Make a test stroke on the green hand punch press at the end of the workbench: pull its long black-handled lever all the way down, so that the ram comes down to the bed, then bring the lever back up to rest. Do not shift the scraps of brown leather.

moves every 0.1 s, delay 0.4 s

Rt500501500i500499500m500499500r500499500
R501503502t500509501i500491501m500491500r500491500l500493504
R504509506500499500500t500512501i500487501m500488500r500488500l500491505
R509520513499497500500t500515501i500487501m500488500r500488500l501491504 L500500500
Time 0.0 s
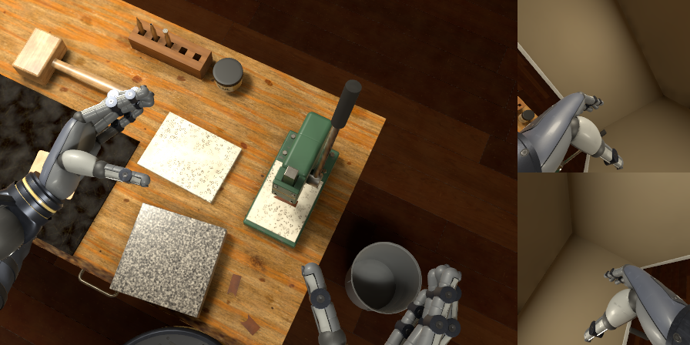C573 R526615262504483598599510498096t515488623i521606624m504606625r487607622l472604602e560652178 L463661312599489507506497400096t515512623i521394624m504394625r487393622l472396602e391740301

R514531520498495500500t500513500i500488500m500488500r500488500l501490504
R518538525498494500500t500511500i500490500m500488500r500488500l500492502
R519541527498494500500t500506500i500498500m500498500r500494500l500494501
R518542527497493501500t501517499i500493500m500496500r500496500l500496500
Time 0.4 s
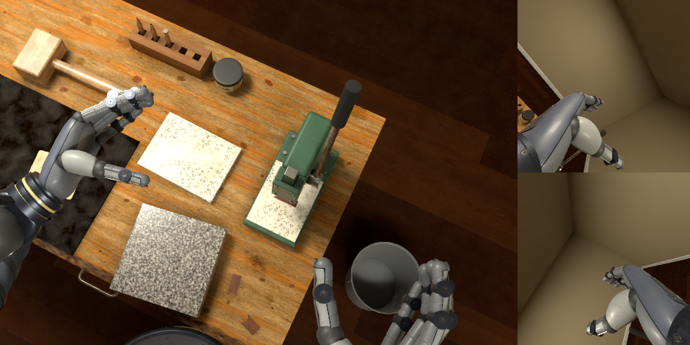C573 R527617264503483598599510499082t515498624i521594625m504596625r488596622l472597606e560653178 L463661312599489507506497400096t515512623i521394624m504394625r487393622l472396602e391740301

R517541527497493501500t500503500i500498500m500498500l500498500e508524493
R516541528497493500500t500512498i500492499m500494499e506521494
R516541528497493500500t499493500i500501500m500498500
R517541529497492500500
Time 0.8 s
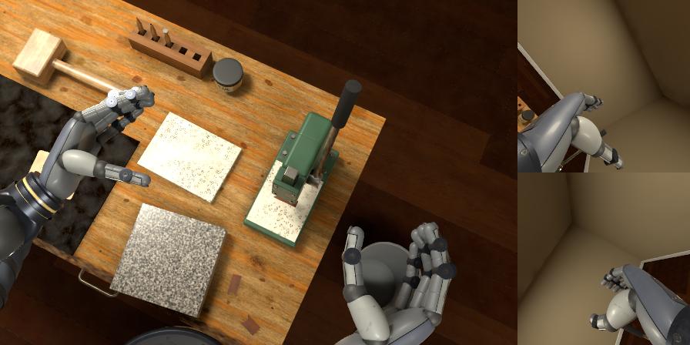C573 R534635275494486599599510507060t515511624i521585626m504586625r488584622l473587609e566664177 L463661312599489507506497400096t515512623i521394624m504394625r487393622l472396602e391740301

R517541530497492500500i500504500
R516541530497491501500
R514540530497491501500
R513540531496491500500e502508509
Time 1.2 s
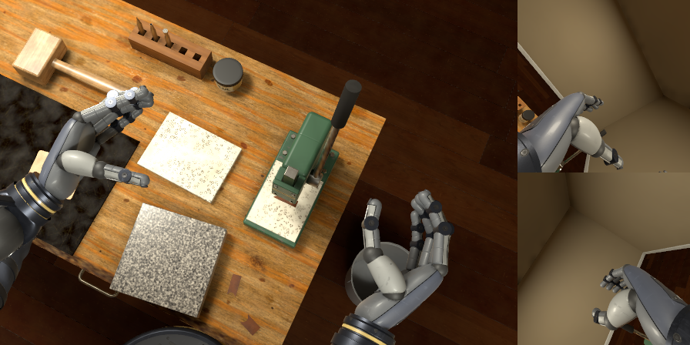C573 R541653288483490598598511518049t515517624i521580625m504582625r488583622l473585609e569674175 L463661312599489507506497400096t515512623i521394624m504394625r487393622l472396602e391740301

R512540533496490500500
R510539535496488501500
R508539536495487501500
R505536537494486500500e500510526
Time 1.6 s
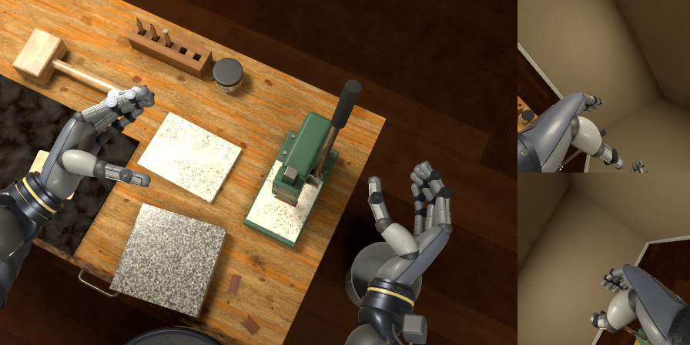C573 R547671301470495595594513531056t514512624i521582625m504582625r488583622l473585609e570682177 L463661312599489507506497400096t515512623i521394624m504394625r487393622l472396602e391740301

R501532538494485500500e498509532
R496524535494485501500e496499533
R491516529494486501500
R491505520496489500500
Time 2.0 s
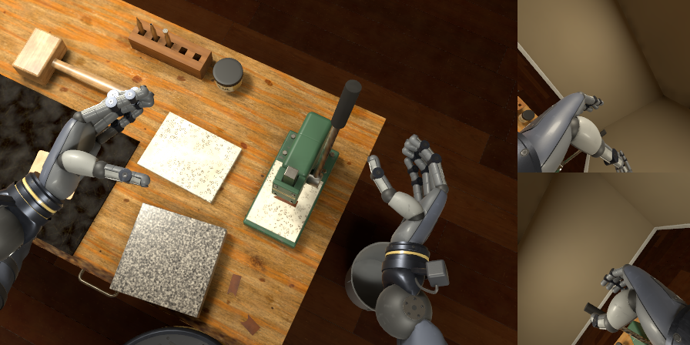C573 R551689316452501588587517547056t514512624i521582625m504582625r488583622l473585609e571686185 L463661312599489507506497400096t515512623i521394624m504394625r487393622l472396602e391740301

R494500511498493500500
R496499505499497500500
hold
hold
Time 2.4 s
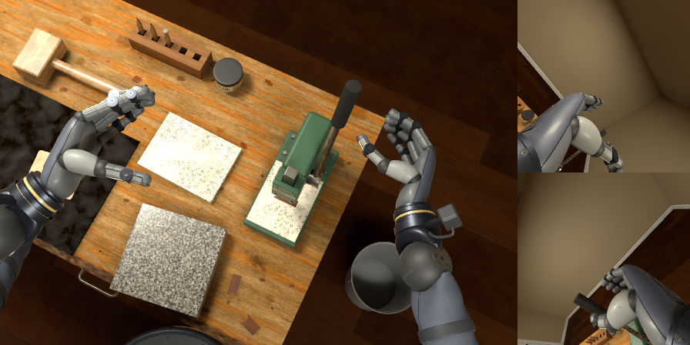C573 R548699330434507575574522563056t514512624i521582625m504582625r488583622l472585609e569685198 L463661312599489507506497400096t515512623i521394624m504394625r487393622l472396602e391740301

hold
R499499501t501502500i500499500m500499500r500499500l500499500
R495500505t501506500i500495500m500495500r500495500l500495500
R490500511l500495500
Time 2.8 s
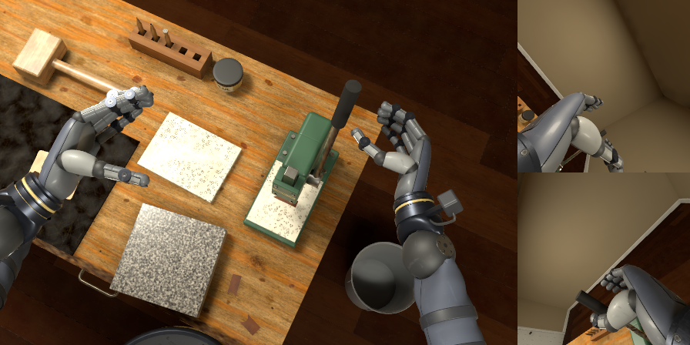C573 R546699331431508572571523566056t514512624i521582625m504582625r488583622l473585609e567679203 L463661312599489507506497400096t515512623i521394624m504394625r487393622l472396602e391740301

R485502518i500495500m500495500r500495500l500495500
R481501522t500504500i500495500m500495500r500495500l500495500
R480502522i500495500m500495500r500495500l500495500
R482502519t499503500i500495500m500495500r500495500l500495500
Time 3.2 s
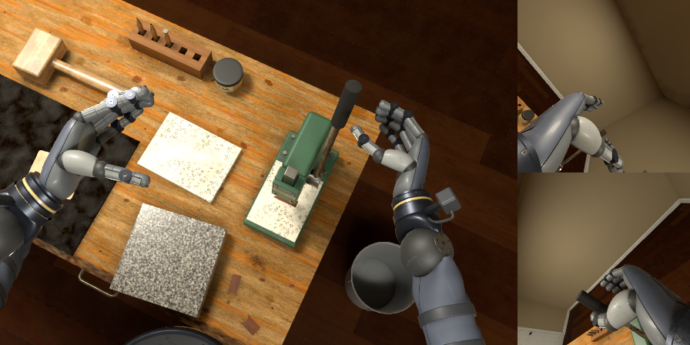C573 R545699333431508572571523566049t515515624i521579625m504579625r488580622l473582609e567679203 L463661312599489507506497400096t515512623i521394624m504394625r487393622l472396602e391740301

R487501512t500503500i500495500m500495500r500495500l500495500
R493500506t500504500i500495500m500495500r500495500l500495500
R497500502t500504500i500495500m500495500r500495500l500495500
Rt500504500i500495500m500495500r500495500l500495500
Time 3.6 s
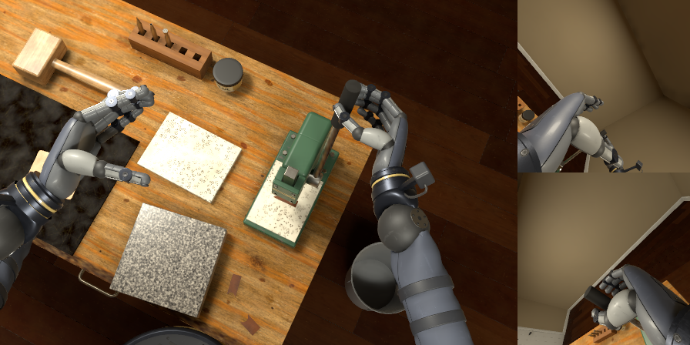C573 R537700342431509571571523566039t515520624i521573625m504573625r488574622l472576609e565682212 L463661312599489507506497400096t515512623i521394624m504394625r487393622l472396602e391740301

Rt500504500i500495500m500495500r500495500l500495500
Rt500504500i500495500m500495500r500495500l500495500
Rt500504500i500495500m500495500r500495500l500495500
Rt500504500i500495500m500495500r500494500l500495500
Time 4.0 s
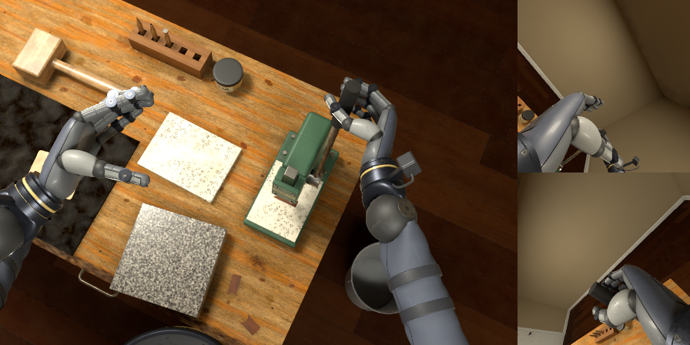C573 R534700345431508572571523566028t515524624i521567625m504567625r488567622l472569609e563684216 L463661312599489507506497400096t515512623i521394624m504394625r487393622l472396602e391740301

Rt500504500i500495500m500495500r500494500l501500500
Rt500505500i500495500m500495500r500494500l500501500
Rt500505500i500495500m500494500r500494500l500501500
Rt500505500i500494500m500494500r500495500
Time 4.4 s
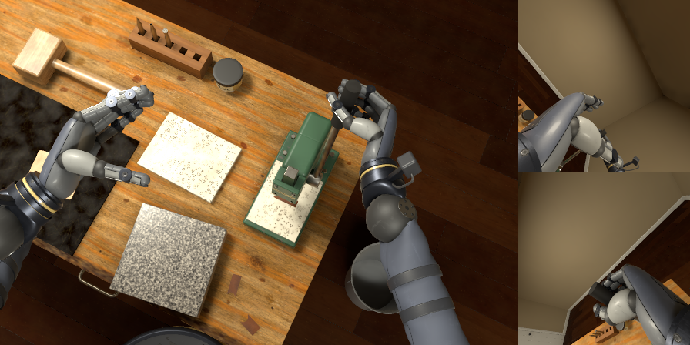C573 R534700345431508572571523566017t515529624i521561625m504560626r488561622l472563609e563684216 L463661312599489507506497400096t515512623i521394624m504394625r487393622l472396602e391740301

Rt500501499i500498499m500499499r500495499
R499499499t500508497i499493497m500500498r500498499l500499500
Rt501517494i499490495m500499498r500497499
Rt502520493i499490496m500497498r501496498l500498500
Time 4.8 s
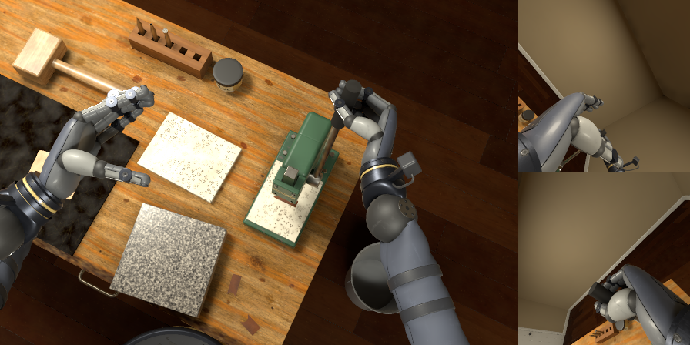C573 R535701345431508572571523566007t515533625i521556626m504553626r487554622l472564609e563684216 L463661312599489507506497400096t515512623i521394624m504394625r487393622l472396602e391740301

Rt502517494
Rr501496498l501497499
R500499497501500500500i500490496
R499498494502500499500
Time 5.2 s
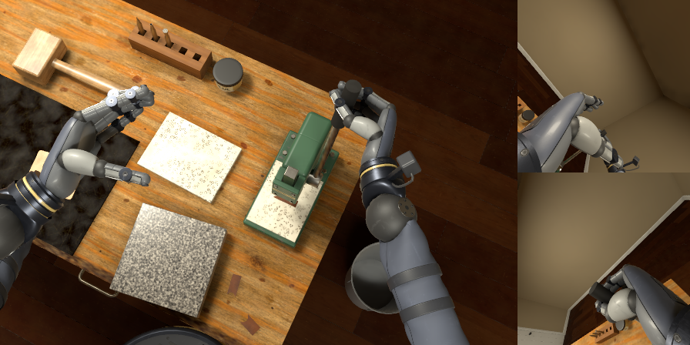C573 R534700345431508572571523566001t515536623i521554625m504551624r487552622l472563609e563684216 L463661312599489507506497400096t515512623i521394624m504394625r487393622l472396602e391740301

R495497488504500498500l500498500
R492496481507500497500e508535484 Le500501500
R488496474510500495500e507548480
R485496468513500494500e503557477
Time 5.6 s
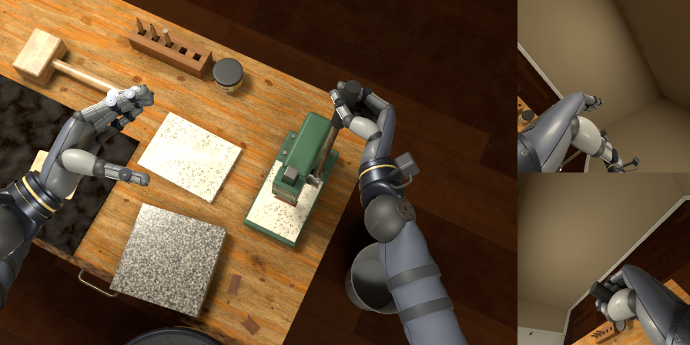C573 R534700345431508572571522567000t516538623i521554625m504550623r488552622l472563609e564685216 L463661312599489507506497400096t515512623i521394624m504394625r487393622l472396602e391740301

R483498466514500493500e497563476
R484500467514500493500t501514495l501497499e488568479
R485502468514499494500e480570480
R484504466515499494500e471571479
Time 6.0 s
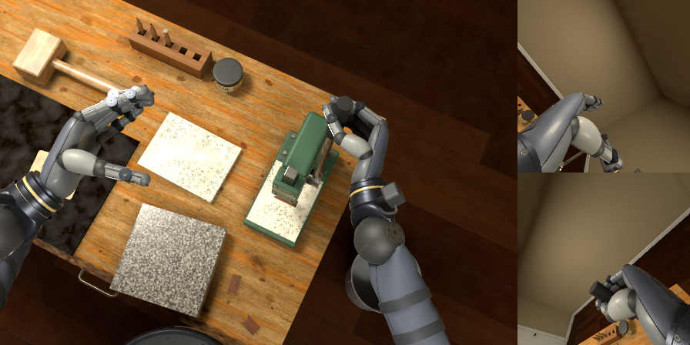C573 R529699336431504572572509568000t516538623i521554625m504550623r488552622l472563610e566699210 L463661312599489506506497400096t515512623i521394624m504394625r487393622l472396602e391740301

R483507463516500493500e464567477
R483510462516500493500e461559474
R484513463517500493500e463548472
R484516464517500493500
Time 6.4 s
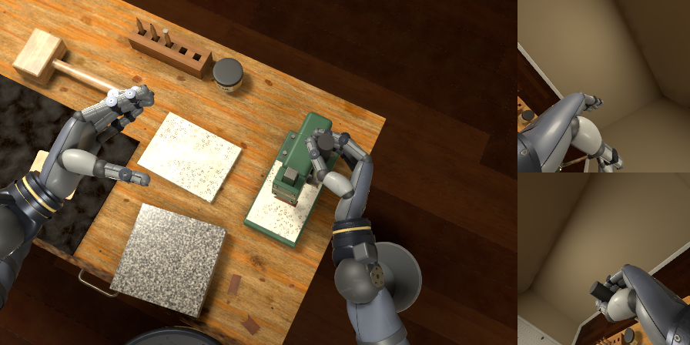C573 R522699322431496572572487569000t516538623i521554625m504550623r488552622l472563609e562727200 L463661312599489506506497400096t515512623i521394624m504394625r487393622l472396602e391740301

R485519464516500493500
R486521466516500492500
R487523468516500492500
R487526469516499493500e489505473
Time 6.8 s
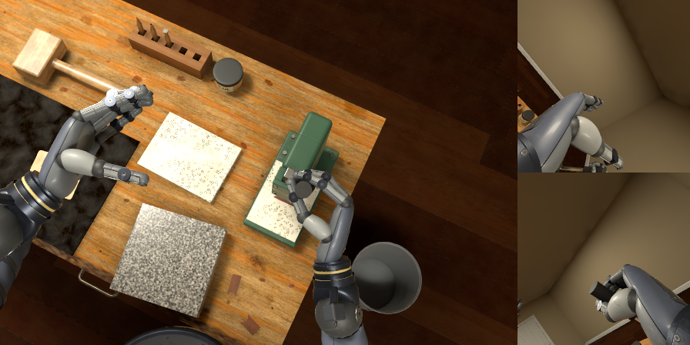C573 R515703307430487570569462562000t516538623i521554625m504550623r488551622l472563609e546753190 L463661312599489506506497400096t515512623i521394624m504394625r487393622l472396602e391740301

R488528470516499493500e496499477
R489531473516500493500e502496483
R490532475516500493500e506494490
R491533477515499492500e508493496
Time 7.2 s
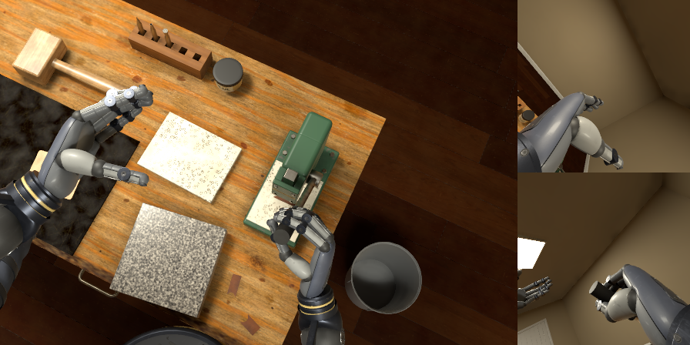C573 R508712293428479566563441550000t516538623i521554624m504550623r488551622l472563609e535762177 L463661312599489506506497400096t515512623i521394624m504394625r487393622l472396602e391740301

R493532480514499493500e509494502
R495528484512499494500e509495506
R496524488510499495500e507497508
R498520490508500496500e507496509
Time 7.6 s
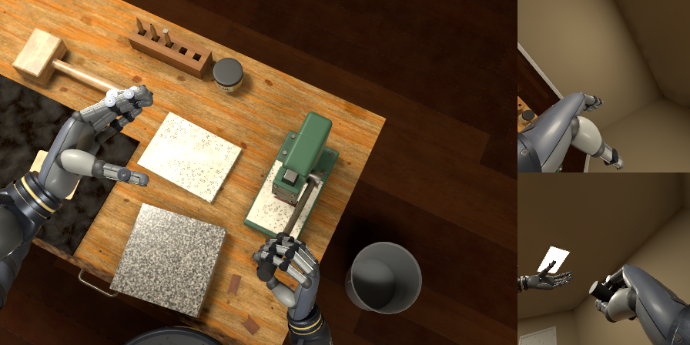C573 R502725281425472560555423533000t516538623i521554624m504550623r488551622l472563609e535761169 L463661312599489506506497400096t515512623i521394624m504394625r487393622l472396602e391740301

R499517492506500497500t501513496i499491497e507496509
R500511495504499498500e506496507
R500510495502499498500e505497504
Rt500510496m500498499r501495497e503498501
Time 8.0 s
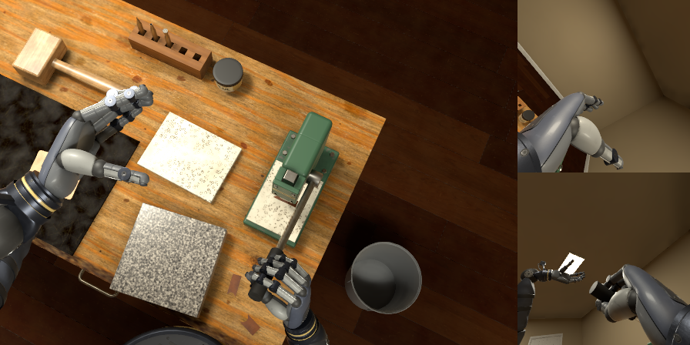C573 R499736275422469555548414519000t516538623i521554624m504550623r488551622l472563609e537760171 L463661312599489507506497400096t515512623i521394624m504394625r487393622l472396602e391740301

R501508496499500500500t501513495m500498500r501496498l501498500
hold
Rr500497499
R501507496
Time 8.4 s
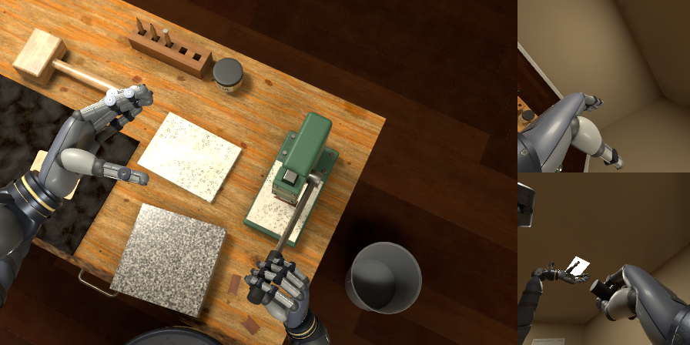C573 R498738274421467552545412513000t516540623i521559626m504551623r487553622l472564609e540758175 L463661312599489507506497400096t515512623i521394624m504394625r487393622l472396602e391740301

R502502498496500502500
R503495500494500503500e509492495
R506483505490500505500e518484496
R509472512487500507500t501514494i499489496m500500499e522479497
R511467516485500508500e518481497
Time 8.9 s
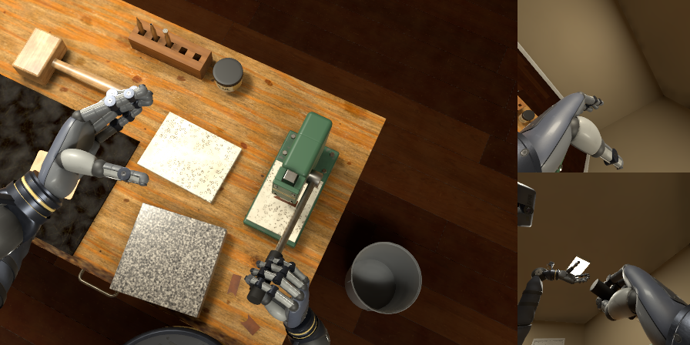C573 R498739274421468552545412513000t516541622i521559626m504551624r487554622l472564610e540758175 L463661312599489507506497400096t515512623i521394624m504394625r487393622l472396602e391740301

R512467519483500508500
R514468521483500508500t502515494i499492497l500498500
R514469523483500508500
R516471525483500509500
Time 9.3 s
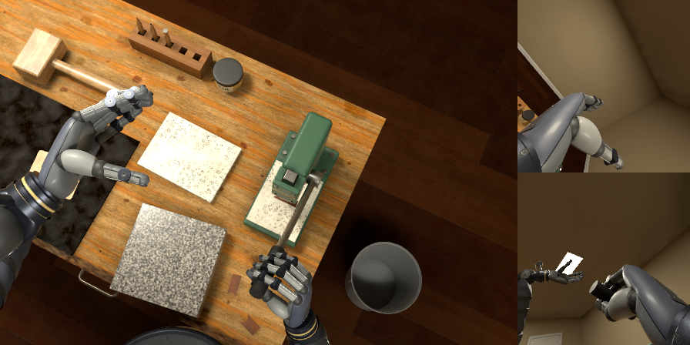C573 R500731277423470556551417524000t516539623i521555625m504549623r487552622l472564610e546753174 L463661312599489507506497400096t515512623i521394624m504394625r487393622l472396602e391740301

R516474526484501509500e492511509
R516477527484501508500e481521515
R516479527484500508500e463535524
R516480528484499508500e443544539
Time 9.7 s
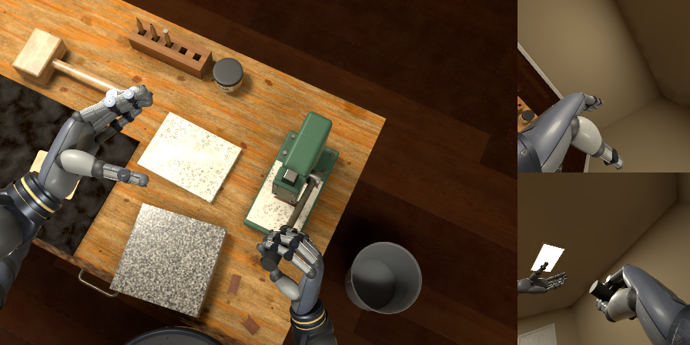C573 R505717287426476563559432543000t516539622i521555625m504550623r487552622l472563610e550748174 L463661312599489507506497400096t515512623i521394624m504394625r487393622l472396602e391740301

R518483529484499508500e442536551
R520485533483501509500t503515495m500499500l501497499e458517556
R520487533483501509500
R521490534483501509500
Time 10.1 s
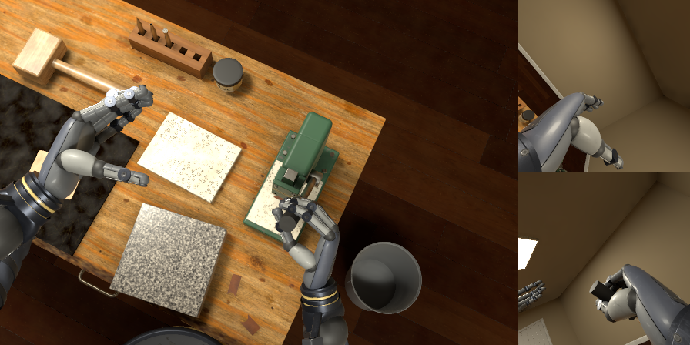C573 R511707300429482568567451556000t516539622i521555625m504550623r487552622l472563610e542757181 L463661312599489507506497400096t515512623i521394624m504394625r487393622l472396602e391740301

R522492535483501509500
R522495536483501508500
R521497536483500508500
R521500534483500508500e509473534
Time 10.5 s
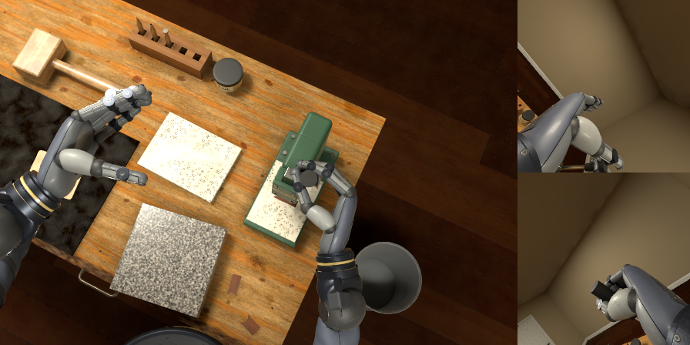C573 R518700314430491571570473566000t516540622i521556625m504550623r487552622l472563610e525765203 L462661312599489507506497400096t515512623i521394624m504394625r487393622l472396602e391740301

R520502532484501508500
R517503527486501507500t502515494r500498499l499498499e511474522
R514504521489501505500e512477515
R510503513492501504500
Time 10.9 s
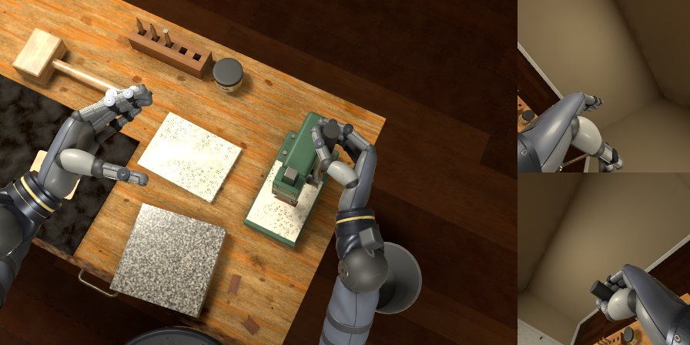C573 R526698330431499572572498569000t516540622i521556625m504550623r487552622l472563610e528755221 L462661312599489507506497400096t515512623i521394624m504394625r487393622l472396602e391740301

R507502507494500503500
R505501502
hold
hold
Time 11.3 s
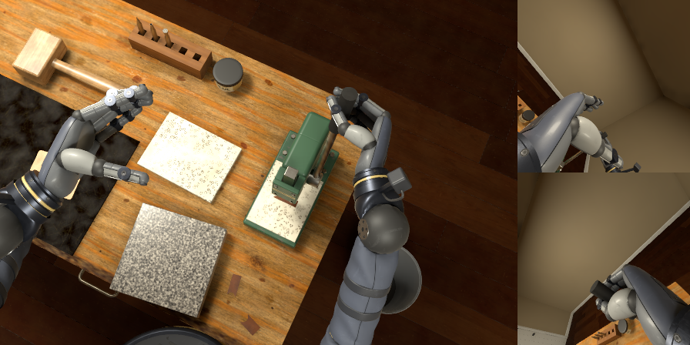C573 R532700343431506572572518568000t516540622i521556625m504550623r487552622l472563609e532745231 L463661312599489507506497400096t515512623i521394624m504394625r487393622l472396602e391740301

Rt503515494i500492498l501498500
Rt502513495i500494498r501499500
R504500498t501505498i500497499r500499500l500499500
R505500498t500499500i499500500m500501500r500501500l499500500
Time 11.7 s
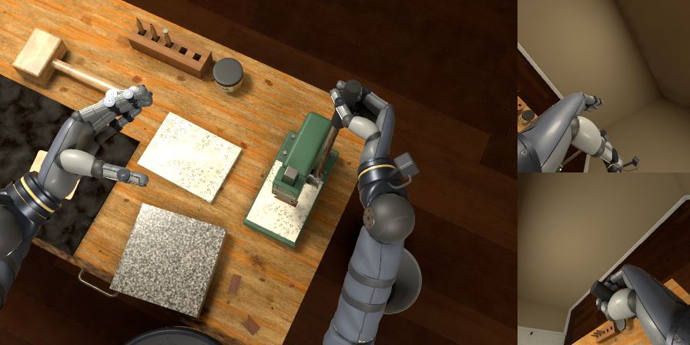C573 R533700345430508571571522567000t516540622i521556625m504549623r487552622l472564609e533742233 L462661312599489507506497400096t515512623i521394624m504394625r487393622l472396602e391740301

R507499496t500499500i499501500m500502500r500502499l499502500
R509499492t500498500i500503500m500504500r500504500
R514497486t500499499i500504499m500504500r500504500l500504499
R521496478t499491500i500512500m500511500r499512499l500509500
R528495469t499482500i500519500m500523500r500525499l501513500e515502482
R533494462t500474498i500522500m501526498r501526498l500521500e516503478
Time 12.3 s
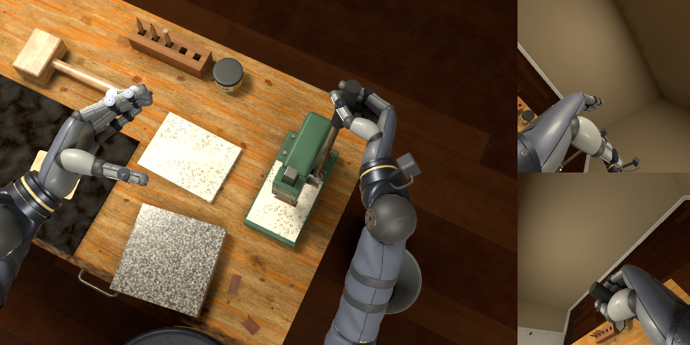C573 R534700344430508571571523567005t516535623i520558626m504552624r487555622l471565610e533742232 L462661312599489507506497400096t515512623i521394624m504394625r487393622l472396602e391740301

R527493460t500472500i500524500m501525500r502522500l499522497e516503476
R521493460t500479500i500522500m500522500r501519499l500518494e516504474
R514492464t500491501i500513500r500511500l501509496
R509493468t500498500i500506499m500507500r500506500
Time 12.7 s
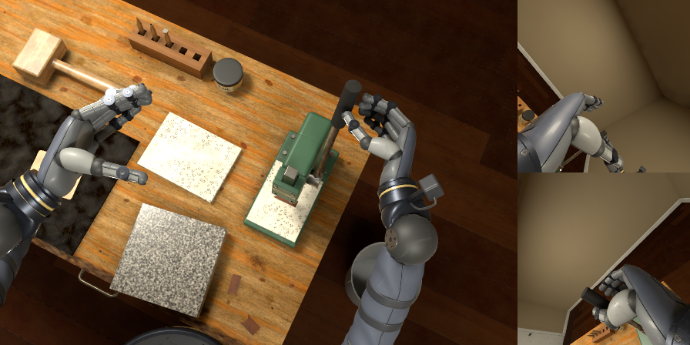C573 R543699335431508572572523566040t515519624i521574626m504573625r486576622l472578610e538743227 L463661312599489506506497400096t515512623i521394624m504394625r487393622l472396602e391740301

R506495475r500502500
R504496483500500500500
R502498491
hold
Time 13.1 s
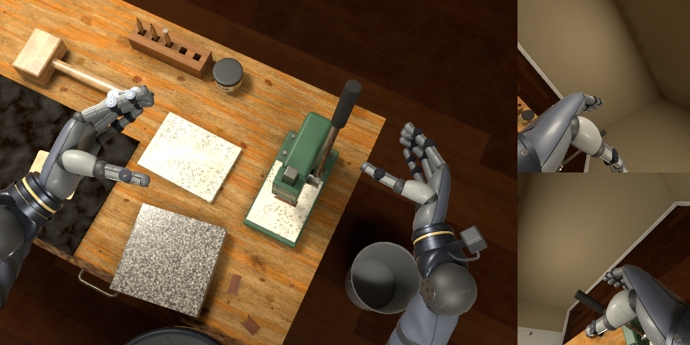C573 R552696318431508572571523566091t515493625i521599626m504599625r488599622l472597606e544745216 L463661312599489507506497400096t515512623i521394624m504394625r487393622l472396602e391740301

hold
hold
hold
hold
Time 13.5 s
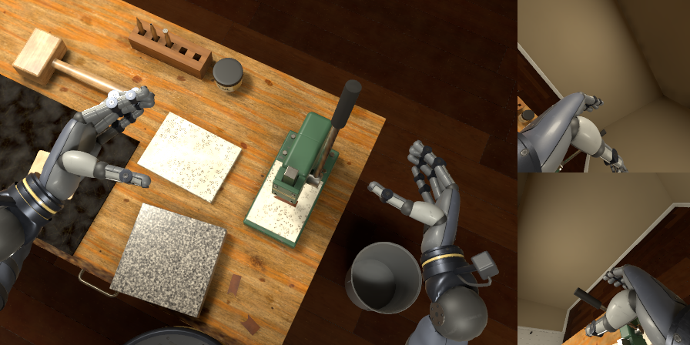C573 R553695311431508572571523566091t515494624i521600625m504599625r488600622l473598606e547746210 L463661311599489507506497400096t515512623i521394624m504394625r487393622l472396602e391740301

R501500499
R501500499
hold
R500500500
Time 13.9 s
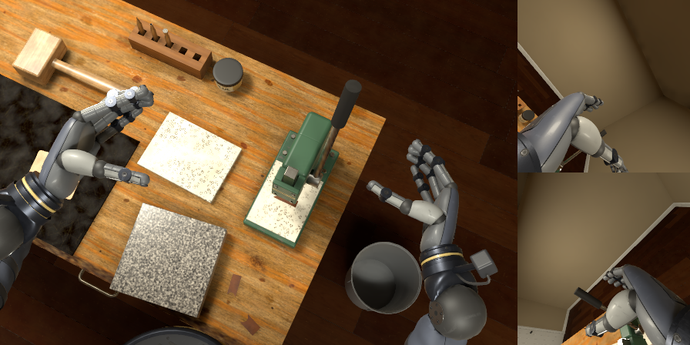C573 R553695311431509572571523566091t515494624i521600625m504599625r488600622l473598606e547746210 L463661312599489507506497400096t515512623i521394624m504394625r487393622l472396602e391740301

hold
hold
hold
hold
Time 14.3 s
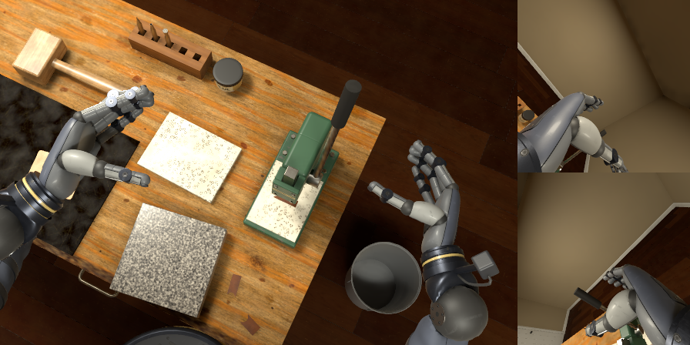C573 R553695311431509572571523566091t515494624i521600625m504599625r488600622l473598606e547746210 L463661312599489507506497400096t515512623i521394624m504394625r487393622l472396602e391740301

hold
hold
hold
hold
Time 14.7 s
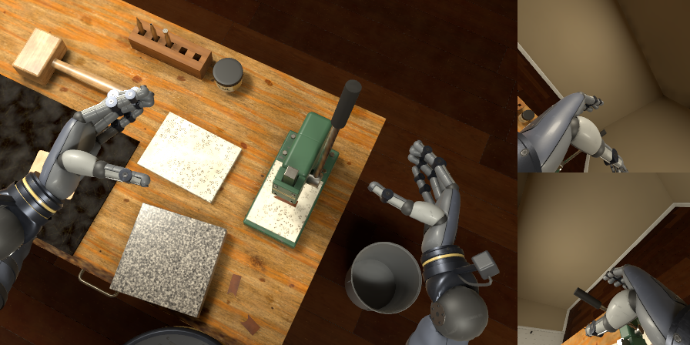C573 R553695311431509572571523566091t515494624i521600625m504599625r488600622l473598606e547746210 L463661312599489507506497400096t515512623i521394624m504394625r487393622l472396602e391740301

hold
hold
hold
hold
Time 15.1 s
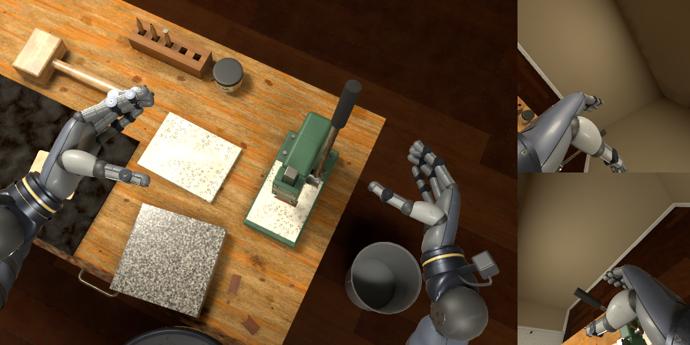C573 R553695311431509572571523566091t515494624i521600625m504599625r488600622l473598606e547746210 L463661312599489507506497400096t515512623i521394624m504394625r487393622l472396602e391740301

done
